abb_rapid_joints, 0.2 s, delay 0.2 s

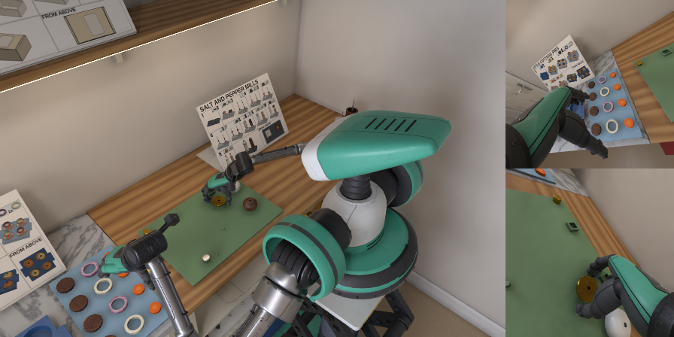R joints 75 26 -82 92 48 -60 42, 545 26 23, -1 0 -100, 87 49 -1, 66, tips 15 6 124, 23 87 125, 7 87 125, -10 40 66, -21 39 60. L joints -4 55 56 126 63 -108 16, 342 480 239, 0 0 -100, -96 -26 0, 96, tips 15 12 123, 21 -106 124, 4 -106 125, -13 -107 122, -28 -104 102. Torso joints 264. Base. Camera -231 654 1037, 52 -55 -65, -73 -69 0
T_ROB_R: MoveAbsJ [75.1,26.0,-81.7,92.2,48.2,-60.4,41.6], vmax, fine, tool0;
T_ROB_R: g_MoveTo 66.0;
T_ROB_R: Set_thumb [14.7,6.3,124.3];
T_ROB_R: Set_index [23.5,87.3,125.4];
T_ROB_R: Set_middle [6.6,87.2,124.8];
T_ROB_R: Set_ring [-9.8,40.2,66.2];
T_ROB_R: Set_little [-21.5,38.6,59.7];
T_ROB_L: MoveAbsJ [-3.7,55.2,55.5,126.3,63.5,-107.7,16.1], vmax, fine, tool0;
T_ROB_L: g_MoveTo 96.0;
T_ROB_L: Set_thumb [15.1,12.0,123.1];
T_ROB_L: Set_index [21.1,-105.7,124.2];
T_ROB_L: Set_middle [4.0,-106.2,125.3];
T_ROB_L: Set_ring [-12.5,-106.9,121.5];
T_ROB_L: Set_little [-28.1,-104.4,102.2];
Set_torso [264.5];
Set_base [0.0,0.0,0.0];

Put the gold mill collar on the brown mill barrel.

T_ROB_R: MoveAbsJ [75.1,26.0,-81.7,92.1,48.2,-60.4,41.5], vmax, fine, tool0;
T_ROB_R: g_MoveTo 53.2;
T_ROB_R: Set_thumb [14.7,13.5,124.3];
T_ROB_R: Set_index [23.5,80.1,125.4];
T_ROB_R: Set_middle [6.6,80.1,124.8];
T_ROB_R: Set_ring [-9.9,40.1,66.0];
T_ROB_R: Set_little [-21.0,39.1,59.3];
Set_base [0.0,0.1,0.0];
